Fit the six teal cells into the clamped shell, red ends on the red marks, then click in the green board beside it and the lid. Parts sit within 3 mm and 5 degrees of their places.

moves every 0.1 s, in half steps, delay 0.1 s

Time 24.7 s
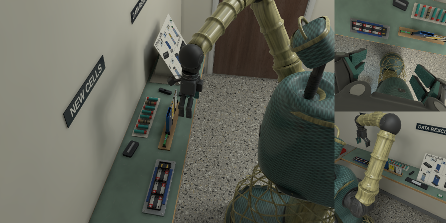C542 R519698481499600500529500596112e590618574

hold
B495500506
B483500521
R505498496 B470499537
B464498545
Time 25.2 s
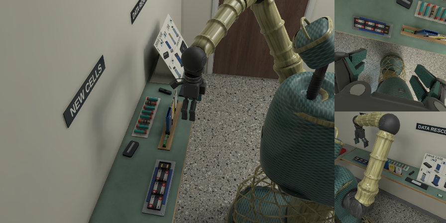C542 R523699474500600500525500597112e591618572

B467499540
B479499523
hold
R494502505
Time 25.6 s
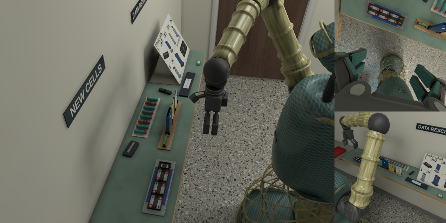C542 R538698458499600501515500599112e595617561

hold
hold
hold
hold
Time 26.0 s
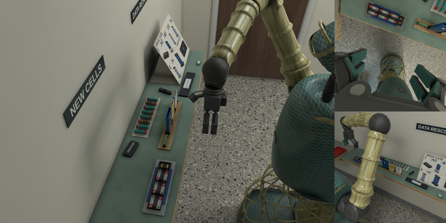C542 R538698459499600500515500599112e595618561

hold
hold
hold
R491508509500500500460
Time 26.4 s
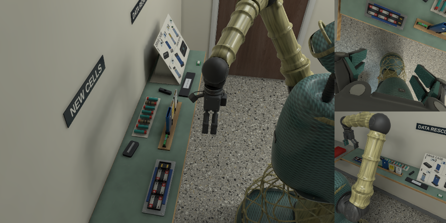C542 R537698459499600500515500599112e595618561

R478516519500500500460
R462526533500500500460
R452534544500500500460e474520525
R441542554500502500460e469526532
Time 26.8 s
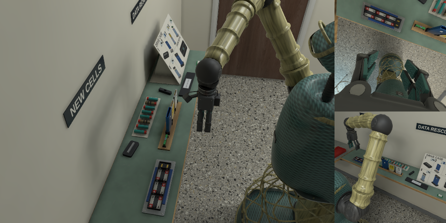C542 R531703464499600500515500599064e593619563

R435546559500502500470e467530533
R433548560e468530530
R433548560e468530530
R433548560e468532530
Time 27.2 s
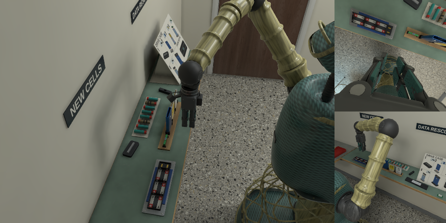C542 R517713477500600500516500599026e585626570

R431548560e469532528
R433548560e470534525
R433548560501502502500e470536525
R434548561
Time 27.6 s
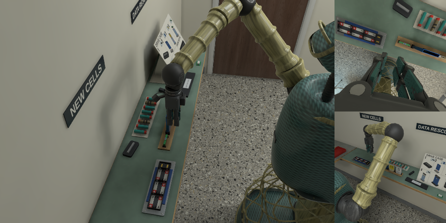C542 R501724490500600500516500599026e578633576

R434548561
R433548560500500500500
R432548558e465542520
R433548560e466544522
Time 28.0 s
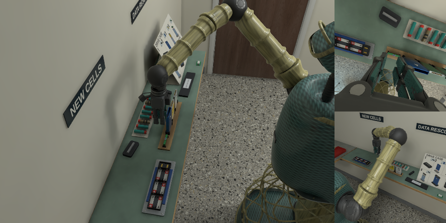C542 R484736505501600500517500599026e569644582

R434548561501502502500e469544519
R435548559e469544514
R435548556e470546512
R445552547e471544509
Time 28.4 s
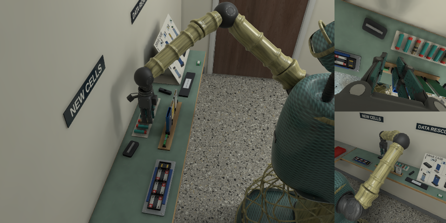C542 R469747518501600500518500598026e561655586

R459556536
R478548519
R494534505
R498516501
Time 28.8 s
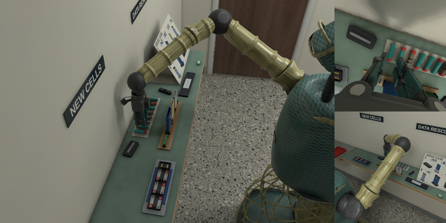C542 R463757524500600500518500598026e558661586

R500504500
hold
hold
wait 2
R493510499500502500500
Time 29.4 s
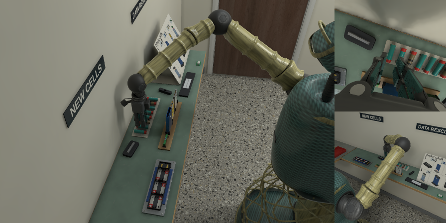C542 R463758524500600500518500598026e557661586

R487522500
R487536501e484524499
R492544502500502500500e483526501
R497546499e487522500
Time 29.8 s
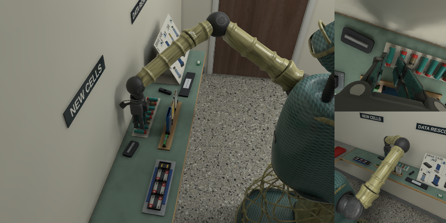C542 R461762524500600500519500598026e555664585

R499542498
R502534499
R500522500
R502512499
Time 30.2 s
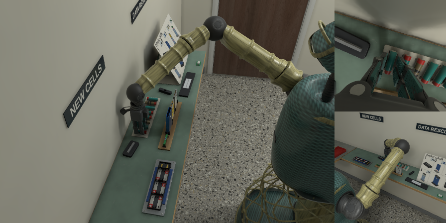C542 R460772524500600500520500598026e552668585

hold
hold
R500498500500500500482
hold
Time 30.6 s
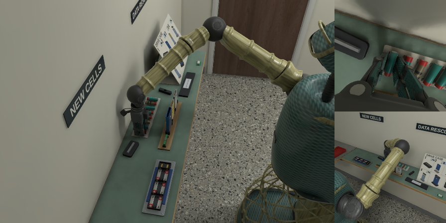C542 R460773524500600500520500598026e552669585

hold
hold
R500496500
R500486500
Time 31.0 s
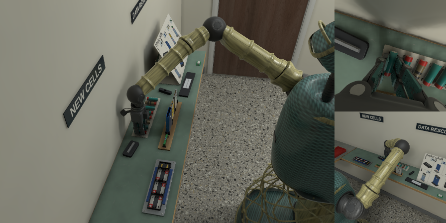C542 R460773524500600500520500598017e552669585

R501470497500498500500
R505448491500494500500e512482503
R509434481500488500500e514478502
R516446464498478501500
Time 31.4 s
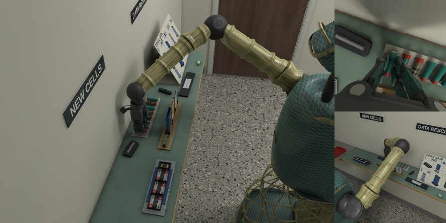C542 R461767523500600500518500598017e553666585

R521468451499468503500
R524486447499464503500
R528496445498464501500
R527500444498464501500e495504494
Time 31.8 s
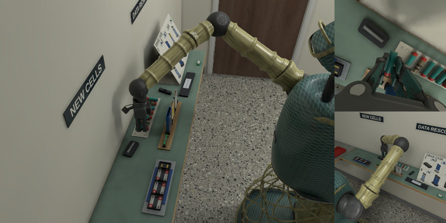C542 R465759514498600499496501600017e555662584

R525500444498464501500e493508494
R526500446496464502500
R526500446496466502500
R526498446499466503500
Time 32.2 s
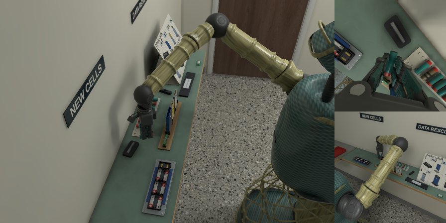C542 R471759501498600497468502595017e554663582

R525498444499464503500
R527500444498464501500e491510491
R526500446496464502500e490514492
R526500446496464502500e491510489
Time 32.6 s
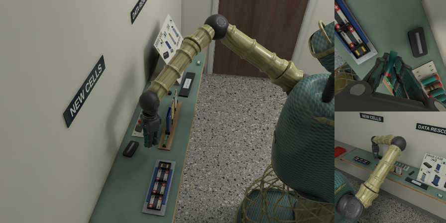C542 R477759489497600496444502583017e552664578

R528498445498464501500e489508485
R528500445499466503500e490508483
R525500444497464503500e489510481
R524500447496464502500e489512481
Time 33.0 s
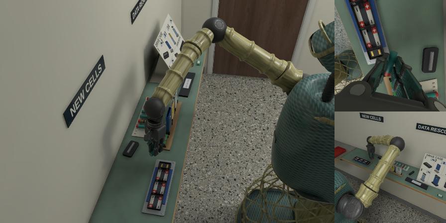C542 R483759477497600494423502564017e550666575

R526498446498464501500e488512479
R528500445499464503500e487512477
R526500446499466503500e487510477
R524500452498468501500
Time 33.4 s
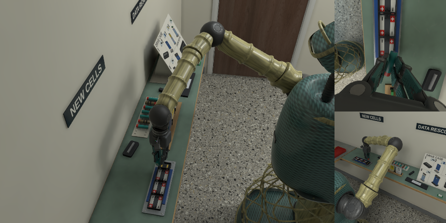C542 R489759465497600492408501540017e548668570

R522504457496472502500
R513514472498482501500
R508518483498490501500
R503512492
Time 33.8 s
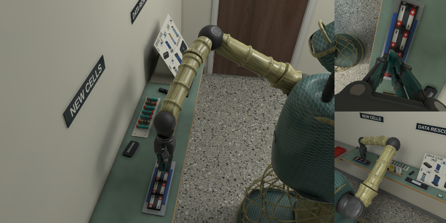C542 R493760457498600490402500521017e545670565

R502504499500498500500
hold
hold
R498506501
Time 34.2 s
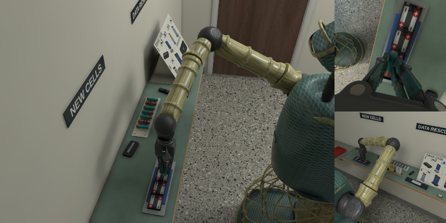C542 R494762456498599490402500518017e545671565

R499514503
R499518503e495512504
R497518503498502501500e495512504
R496518502e495512503
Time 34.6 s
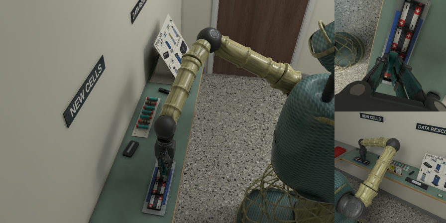C542 R493765456498599490402500519017e544673565

R500518500
R502516499
R501514502
R501508506
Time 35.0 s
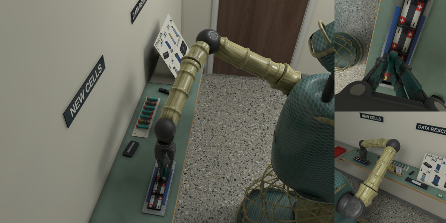C542 R493769456498599489402500519017e543675565

R501504506503500501500
R501504502508500498500
R502508499514500496500
R501512497514500498500
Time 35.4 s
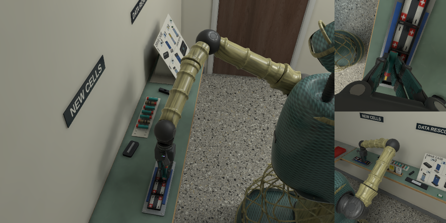C542 R493770457499600493402500519017e543674564

R499514498511500499500
R501516497506500499500
R499520498
R500520500
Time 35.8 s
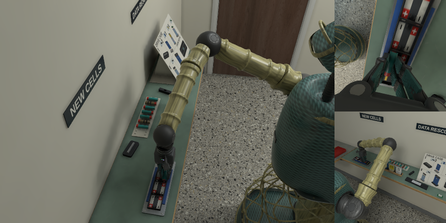C542 R493772457500600500402500519017e543673557

hold
hold
R500510500e495512504
R502502499500500500510
R502500499499500498504
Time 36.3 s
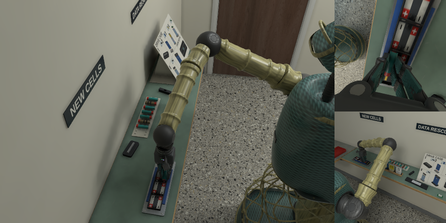C542 R493772457500600500402500519017e542674558

hold
R499500498
R499496498
R500484500
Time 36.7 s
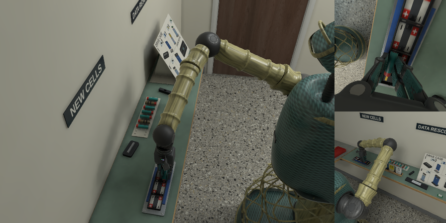C542 R493772456500600500402500519021e542674558

R499470503
R495452513501508502500
R490442527500516500504e518470520
R484454542500524500500e518478534
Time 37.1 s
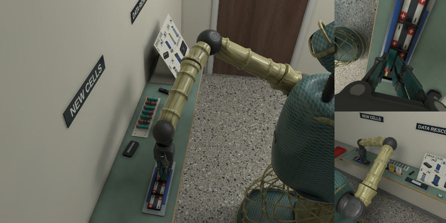C542 R493765458500600500402500522021e544670559

R478478557500532500500e515486537
R475492560500536500500e514488535
R476498562500536500500e513488534
R477500561500536500500e512490532
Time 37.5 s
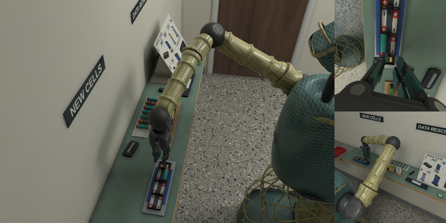C542 R488759469500600500410500543025e548666567

R476500562502536499500e512492530
R476500562502536499500e513492529
R477500561500536500500e513492529
R477500559500534500500e513494527
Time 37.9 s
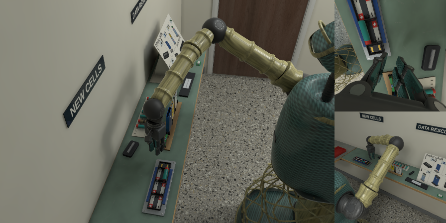C542 R482759483500600500425500566025e551665574

R476500562502536499500e512494525
R477500559502536499500e512494525
R475500560501536502500e514494525
R476498562501536502500e514494525
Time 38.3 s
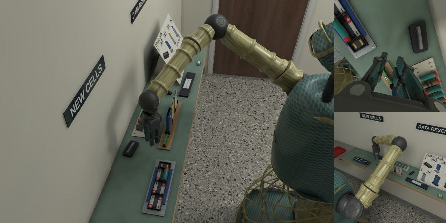C542 R477759496501600500446500584025e553663580

R477498561500536500500
R477498559500534500500
R477500561502534499500
R477500561502536499500e508500518
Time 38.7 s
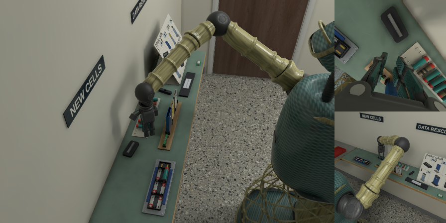C542 R472759510500600499471501596025e556662585

R475500560500536500500e507502521
R476502562501536502500e508500518
R477502559503534501500e507500515
R480514553502530499500
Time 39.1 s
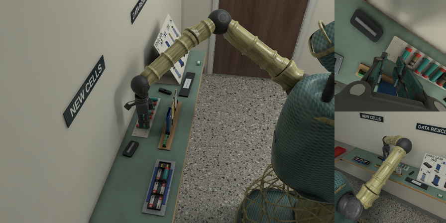C542 R466759524500600500499500600025e558662590

R483526545500528500500
R489532529500518500500
R496528511
R500518500
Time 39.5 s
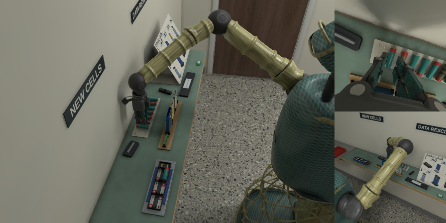C542 R462764533500600500519500598025e557664592

hold
R500498500
hold
hold
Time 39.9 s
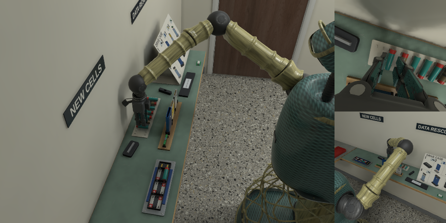C542 R462766533500600500519500598025e557665592

hold
R500508500
R499518498500502500500
R501524497
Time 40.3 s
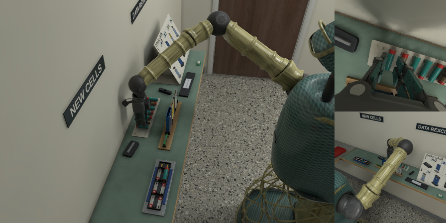C542 R462767533500600500519500598025e557665592

R501526497e493514503
R502522499e494516505
R500518500
R500510500
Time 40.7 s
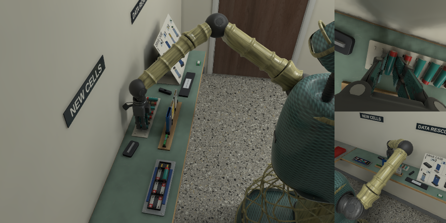C542 R462773533500600500519500598025e555668592

hold
hold
R500498500500500500483
hold
